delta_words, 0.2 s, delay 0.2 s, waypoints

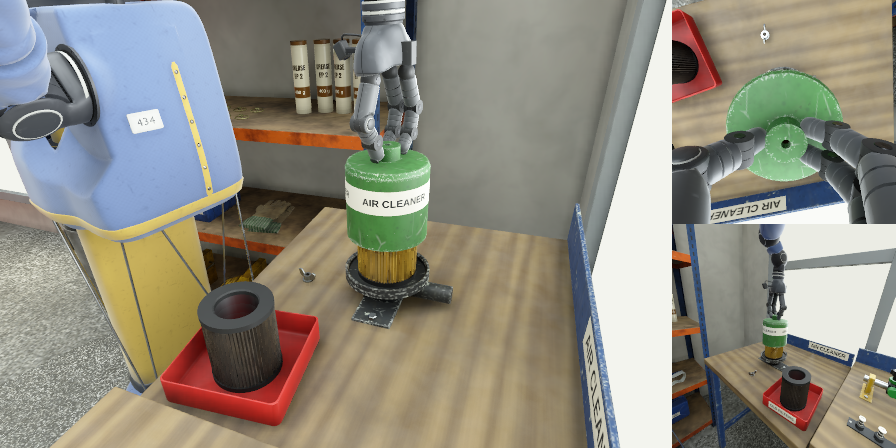R 70 212 670, 3 100 0, 63 -2 78, 31, tips 0 -27 176, 15 25 177, -15 26 178. Base. Camera 505, -2 46 89, 100 5 0

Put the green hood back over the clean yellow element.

R down 60 tipleft 1 close 14t500517494i500487496m500486496 B500500500
